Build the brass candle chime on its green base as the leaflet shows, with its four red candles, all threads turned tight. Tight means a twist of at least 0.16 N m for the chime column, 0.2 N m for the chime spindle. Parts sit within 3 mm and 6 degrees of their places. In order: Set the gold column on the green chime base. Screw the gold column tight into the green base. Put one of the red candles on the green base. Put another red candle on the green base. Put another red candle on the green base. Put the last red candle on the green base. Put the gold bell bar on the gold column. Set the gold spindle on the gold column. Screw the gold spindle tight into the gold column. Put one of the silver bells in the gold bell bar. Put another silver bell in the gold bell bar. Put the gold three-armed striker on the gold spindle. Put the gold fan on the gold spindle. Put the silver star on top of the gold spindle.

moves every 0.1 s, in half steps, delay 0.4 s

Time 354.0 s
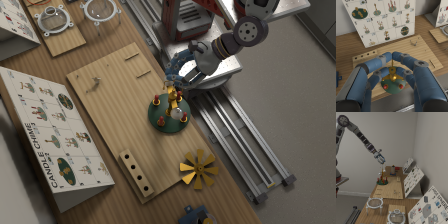C566 R520712369428567481476501597000t518494646i518507646m482514647r482486647e588608448

hold
R500504500
R500508500
R500512500
R500512500
R500512500
R500510500
R500510500
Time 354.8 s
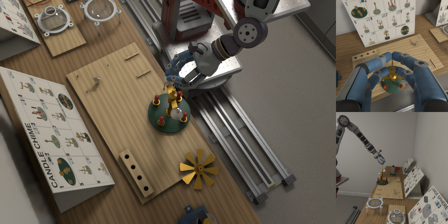C566 R520714369429567481476501597000t518494646i518507646m482514647r482486647e588609447

R500512500
R500512500
R500512500
R500510500
R500510500
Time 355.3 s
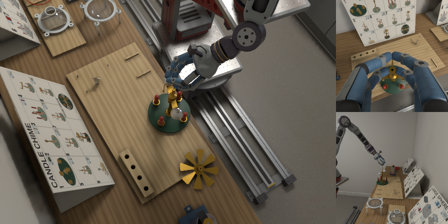C566 R520717369429567481476501597000t518494646i518507646m482514647r482486647e587609445

R500512500
R500512500
R500512500
R500510500
R500510500
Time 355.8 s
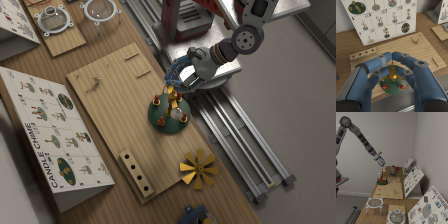C566 R520720369429567481476501597000t518494646i518507646m482514647r482486647e586610443

R500510500
R500512500
R500512500
R500512500
R500510500
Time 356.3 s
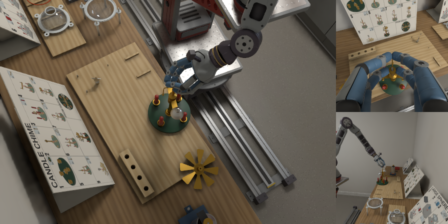C566 R520723369429567481476501597000t518494646i518507646m482514647r482486647e586611441

R500510500
R500510500
R500508500
R500500500
hold
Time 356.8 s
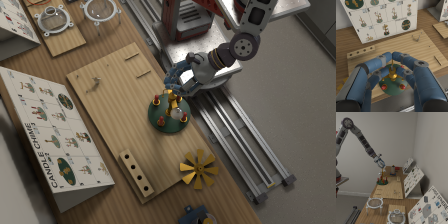C566 R520726369429567481476501597000t518494646i518507646m482514647r482486647e585612438

hold
hold
hold
hold
hold
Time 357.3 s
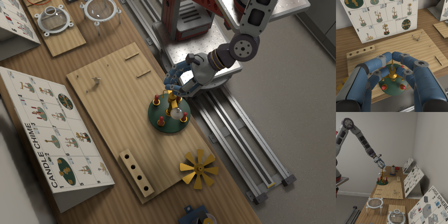C566 R520727369429567481476501597000t518494646i518507646m482515647r482487647e585613438

Rt500499499i500500499m500496498r500503498
Rt500491500i500509500m500502499r500497499
Rt500484501i500515501m500506500r500493500
Rt500485501i500515501m500507500r500492500
Rt500491501m500506501
Rm500503500
hold
Rt500501500i500499500
Ri500499500
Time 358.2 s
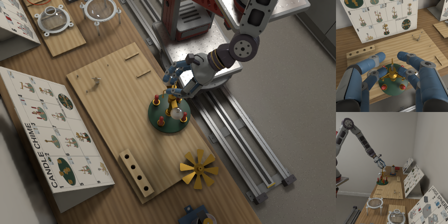C566 R520727369429567481476501597026t518478646i518520647m482520646r482480646e585613438

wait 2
R500476500
R500450500500498500500
R503430495499492502500
R510426483500488503500
R527440448500482503500
R545466409499476504500
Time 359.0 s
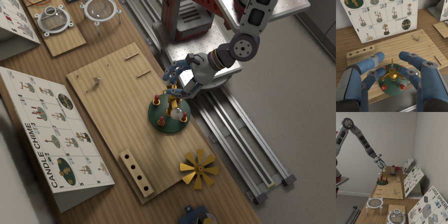C566 R520725369429567481476501597028t518478647i518522647m482522646r482478646e585612439

R556486390499476504500
R557496389499478504500
R557504389498478503500
R555512392498476503500
R548528404498476503500
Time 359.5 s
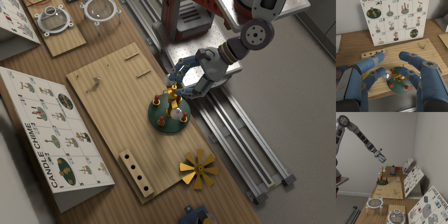C566 R525709358430566471462501593028t518478647i518522647m482522646r482478646e590609445

R541546419498476503500
R528562439496476502500
R518574461496478502500
R508580481496482502500
R503584492496482502500
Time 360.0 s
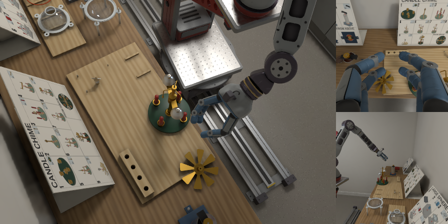C566 R541711328435563457444500583028t518478647i518522647m482522646r482478646e593616430

R501584498496484502500
R500586500499484502500
R499584502499484502500
R498584503499486502500
R500584500497486500500
